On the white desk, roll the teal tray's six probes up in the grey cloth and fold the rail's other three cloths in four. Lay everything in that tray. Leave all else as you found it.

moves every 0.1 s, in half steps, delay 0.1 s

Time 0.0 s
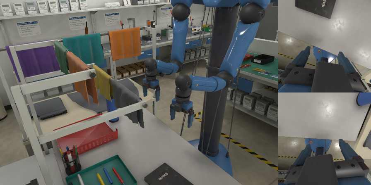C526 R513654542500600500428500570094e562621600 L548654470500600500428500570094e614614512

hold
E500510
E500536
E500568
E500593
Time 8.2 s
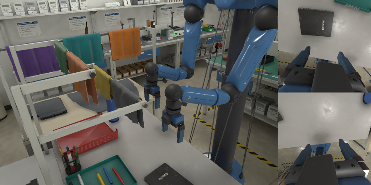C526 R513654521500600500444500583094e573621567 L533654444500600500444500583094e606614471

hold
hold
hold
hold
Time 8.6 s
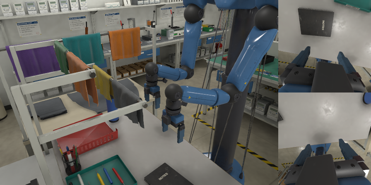C526 R513654521500600500444500583094e573621567 L533654444500600500444500583094e606614471

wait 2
R500500500
R497504494499500502500 L498498499497504505500
R491510488498500503496 L497496498496510511497
R490512485 L495494497495512513500
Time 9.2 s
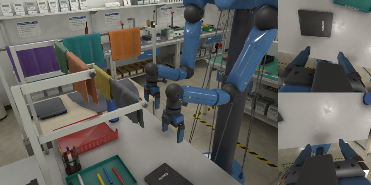C526 R512655520499600499444500583094e573621567 L532654444497600499446500584094e606614471

R492512486499500502494 L493494496494512515495
R492512486498502503500 L493496496491512516500
R490512485 L493494496490514517500
R490512485498500503500 L493492496490516517500
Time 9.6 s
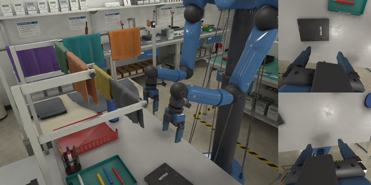C526 R510658517497600498445500583088e572621566 L531653443486599494454499589089e611616473

R490512485498500503496 L493492496490516517496
R490512485496500503500 L493492496489516519500
R490510485496500503500 L491492495487516520497
R491512488498500503500 L490492494485516519500
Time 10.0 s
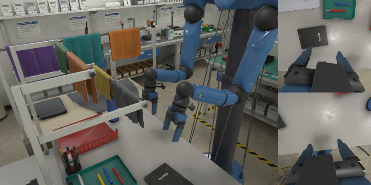C526 R508661513495600496445500583084e571621565 L529651442471595489466500594082e617618475

R490512485498500503495 L491490495485518519500
R490512485498502503500 L491490495484518521500
R490510485498502503500 L491490495481518522495
R492510486498500503500 L492488493481516522500
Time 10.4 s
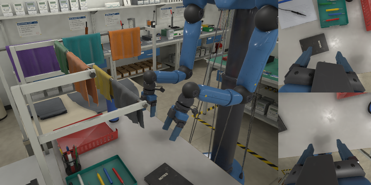C526 R505663510492600495445500584079e570620564 L527649441455588483478508597077e624620477

R490512485498500503496 L492488493478516522497
R489512487498500503500 L490488494478518522500
R489512487498500503500 L490488494477518521497
R492512486498500503500 L491486495474516522500
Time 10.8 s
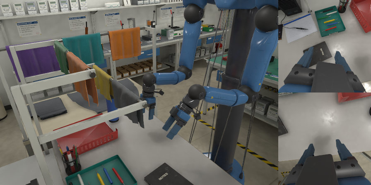C526 R503666507490599494445500584075e569620563 L525646439439576477489521597071e632621480

R492512486498502503496 L491486495474514522497
R490510485 L491484495474514522500
R490510485496500503500 L492486493472514521497
R490512485 L492486493470512520500
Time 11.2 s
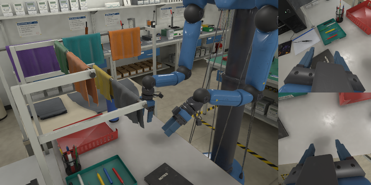C526 R501668504488599493446500584071e567620561 L523643438425559471495539592065e640621483

R492514486498500503496 L491484495470512522497
R490512485 L493484496470512522500
R490512485498500503500 L494484494468510521497
R490510485 L493484496468508521500
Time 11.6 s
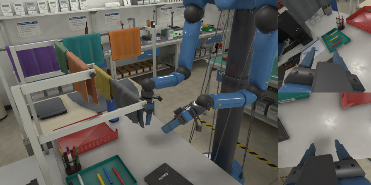C526 R499672501486599491446500584067e566619560 L521640437414539467495558581059e646621485

R492510486498502503496 L493484496468506521497
R490512485498502503500 L493484496468504521500
R490512485498500503500 L493484496466504520497
R489512487498500503500 L494482494466502520500
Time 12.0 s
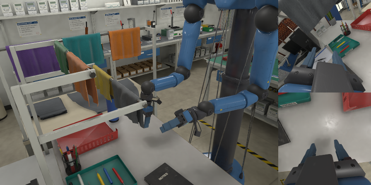C526 R496674497483598490447500585063e565619558 L520637436408516464488575565053e648621486

R489512487498500503496 L494482494469502519497
R490512485498500503500 L495484497469500519500
R490510485 L497484496467498518497
R492512486496502503500 L497482496467496518500
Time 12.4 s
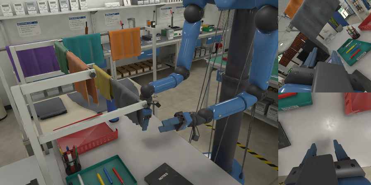C526 R494677494481598489447499585059e563618557 L518633435407494463477587544047e646621486

R490512485496502503496 L497482496469496519497
R490510485498500503500 L497484498470496520500
R490510485498500503500 L497484498471494518500
R492512486498500503500 L497486496472492517500
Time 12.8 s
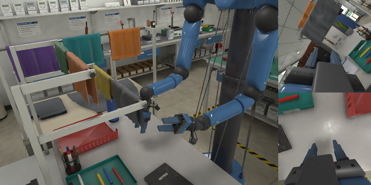C526 R492679491479597487447500585055e562618555 L518630434411472464463590522044e642621484

R492512486498500503495 L499486497472492517495
R490512485 L499486497472492517500
R490510485498500503500 L498486499475492516500
R490510485 L498488499477490517500
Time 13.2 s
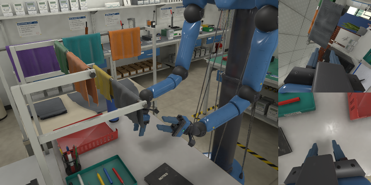C526 R490682488477596486447500585050e560617553 L518627434418454467451587501039e634621481

R489512487498502503496 L499488497477490517496
R489512487 L499488497478490515500
R490512485496500503500 L501490498479490513500
R490510485496500503500 L500490500482490513500
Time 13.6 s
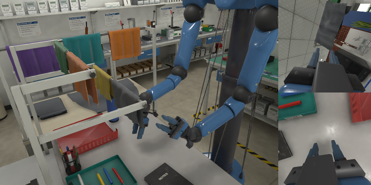C526 R487685485474595485448500586046e558616550 L517624433427439470442579482035e625620477

R491510488498500503496 L500490500483490514496
R492510486498500503500 L500490500484490512500
R492512486 L499492497484492512500
R490512485498502503500 L499492497487492511500
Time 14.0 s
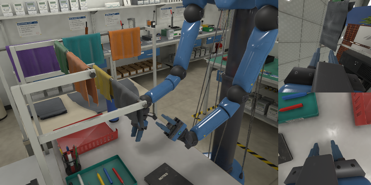C526 R485688482472595483448500586042e556615548 L517622433435429473436570468031e617618474

R490510485 L500492500490492510500
R495506493499500502500
R499502497499500502497 L500498500497498501500
R502500501
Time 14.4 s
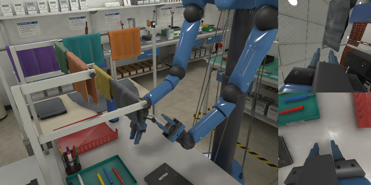C526 R483690479471594483449500586042e554613546 L517621433440424475434564461031e609615471

hold
R500498500500500500497
hold
R500500500
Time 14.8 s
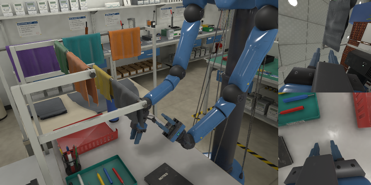C526 R484690479470594482449500586039e554613546 L517621433440424476434564460031e609615471

hold
hold
hold
R500498500
hold
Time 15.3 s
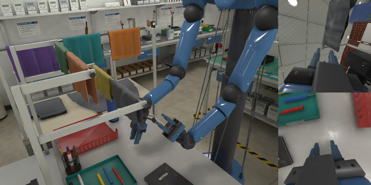C526 R484690479470594482449500586039e554613546 L517621433440424476434564460031e609615471

Re501510503 Le508512502
Re503518504 L500498500e515522506
Re503522504 Le518526508
Re503524504 Le518528508
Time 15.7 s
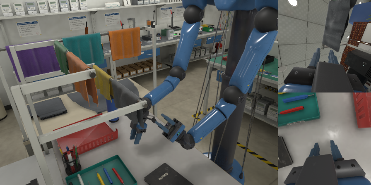C526 R484690479470594482449500586039e555615546 L517621433440424476434564460031e611617471

Re504528505 Le520532509
R500498500e504532505 Le522536510
Re503534504 Le522540510
R500498500e503538504 Le520542509
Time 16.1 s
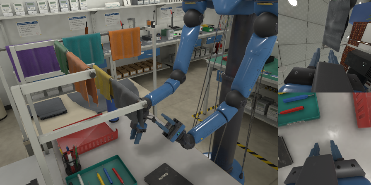C526 R484689479470594482449500586039e555621547 L517621433440424476434564460031e615624473

Re503540504 Le520544509
R500498500e501540503 Le518546508
Re500540500 L502498501e518546508
Re500540500 Le515544506
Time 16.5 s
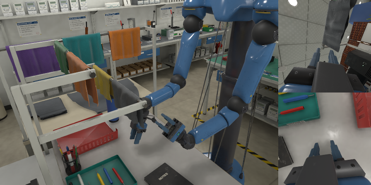C526 R484689479470594482449500586039e556629548 L517621433440424476434564460031e620634475

Re498540499 Le513542505
Re498538499 Le511542504
Re497538498 Le510542503
Re497538496 Le510542503
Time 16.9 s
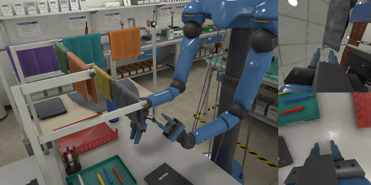C526 R484689479470594482449500586039e556638548 L517621433440424476434564460031e623643476

Re496538495 Le508542502
Re496538495 Le505542503
Re494538494 Le505542503
Re494538494 L500500500e503542502
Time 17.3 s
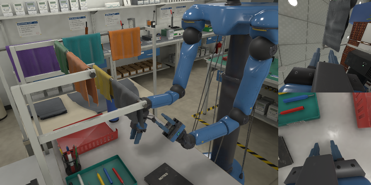C526 R484689479470594482449500586039e556647547 L517621433440424476434564460031e625652477

R500500500e492536493 Le502542501
Re492536493 Le502540501
Re492536493 Le502540501
Re491534491 Le500540500
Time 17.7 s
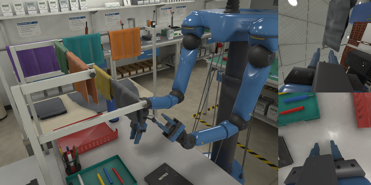C526 R484689479470594482449500586039e554655546 L517621433440424476434564460031e626661478

R500500500e492528493 L502500501e500532500
Re494520494 Le498524499
Re496514495 Le498518499
hold
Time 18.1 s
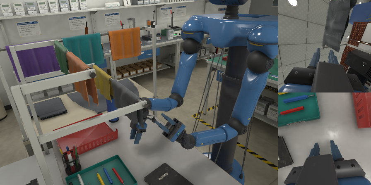C526 R484689479470594482449500586039e553661544 L517621433440424476434564460031e626669478

R500502500e497508498 L500502500e498510499
Re497508498 Le498510499
hold
hold
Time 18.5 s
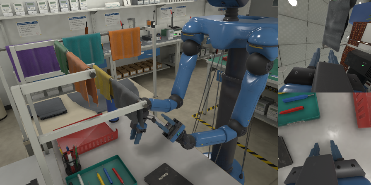C526 R484690479470594482449500586039e552663544 L517621433440424476434564460031e626671478

hold
R485504490
R469508481
R462510477 L500500500
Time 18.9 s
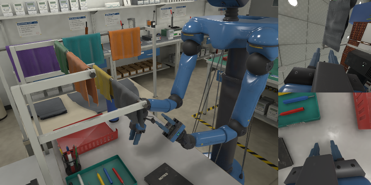C526 R481690478470594482449500586039e552663543 L517621433440424476434564460031e626671478

R462512477501500498497
R464510478
R466506479
R468506480
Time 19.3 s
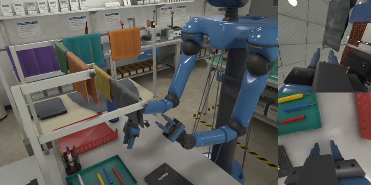C526 R473693473471594483449500586039e545658538 L517621433440424476434564460031e626671478

R468508480499498502500
R469508481
R469506481
R469504481
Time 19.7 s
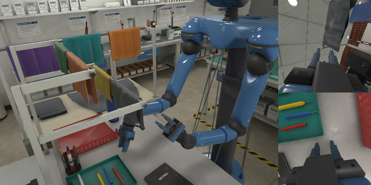C526 R466694468471594483448500586036e540654534 L517621433440424476434564460031e626671478

R469504483
R469504483500500500497
R469504481
R473502483
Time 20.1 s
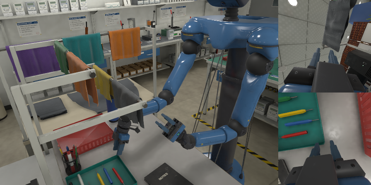C526 R459695464471594483448500586036e535648530 L517621433440424476434564460031e626671478

R474502485
R479504488
R483506490
R489508491
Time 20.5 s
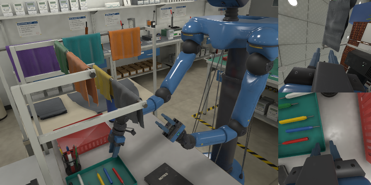C526 R454696461471594483448500586033e530641526 L517621433440424476434564460031e626671478

R492510493
R492512493
R493514496
R495514497
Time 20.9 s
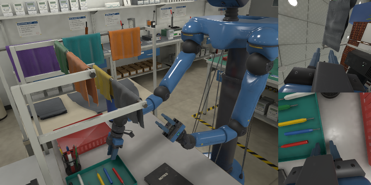C526 R452699459471594483448500586033e528638524 L517621433440424476434564460031e626671478

R495518497
R497520498
R498518499
R500510500
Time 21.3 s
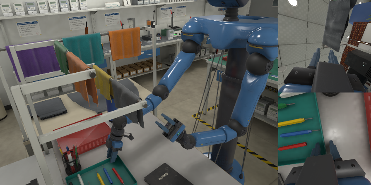C526 R451703459471594483448500586033e526635523 L517621433440424476434564460031e626671478

R500504500
hold
hold
R500502500500500500467
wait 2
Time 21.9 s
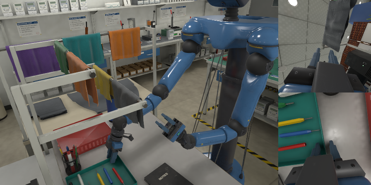C526 R451704459471594482448500586033e526634523 L517621433440424476434564460031e626671478

hold
hold
hold
hold
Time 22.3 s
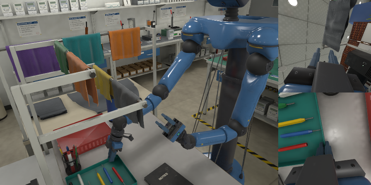C526 R451704459471594482448500586003e526634523 L517621433440424476434564460031e626671478

hold
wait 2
R501502507500498500500
R499502513
R499502518500496500500
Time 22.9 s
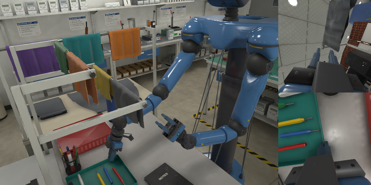C526 R451704460471594482448500585003e526635523 L517621433440424476434564460031e626671478

R501502519500496500500
R503502520500496500500
R503502520500496500500
R505502519500496500500
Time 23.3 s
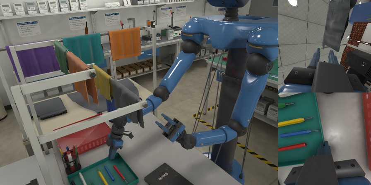C526 R451704463472594481445500583003e527639526 L517621433440424476434564460031e626671478

R506502517
R508502518500496500500
R507502520500496500500
R509502521
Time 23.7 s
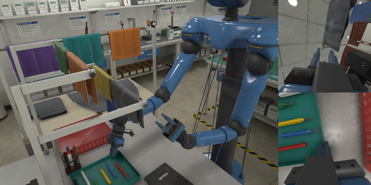C526 R452704467472594480443500582003e529644530 L517621433440424476434564460031e626671478

R510502519
R512502520
R514502524500500500500
R516502525
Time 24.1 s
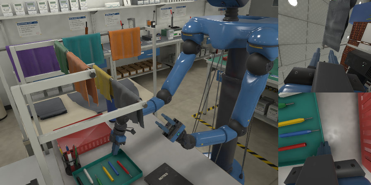C526 R455704471472594480442500581003e532648533 L517621433440424476434564460031e626671478

R517502523
R519502524
R520502525
R522502526500500500500
